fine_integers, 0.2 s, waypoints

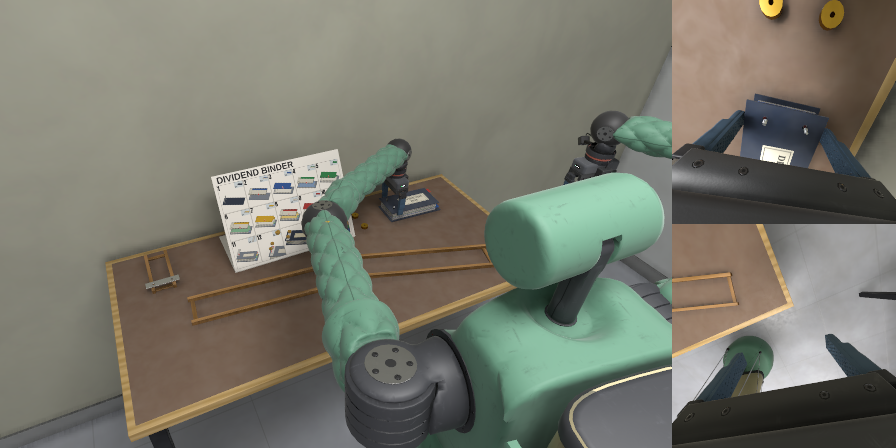R 550 -527 288, 0 0 -100, 0 -100 0, 110. L 970 -155 46, -1 0 -100, 99 13 -1, 105. Base. Camera -267 434 996, 75 -23 -61, -28 -96 2
54952,-52738,28790,-31398,-4,31,11000,96970,-15462,4558,-20746,-23530,46,10521,0,0,0

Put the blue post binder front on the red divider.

54971,-52737,28784,-31407,-2,35,11000,96978,-15427,4442,-20769,-23519,38,11000,1,-8,-3
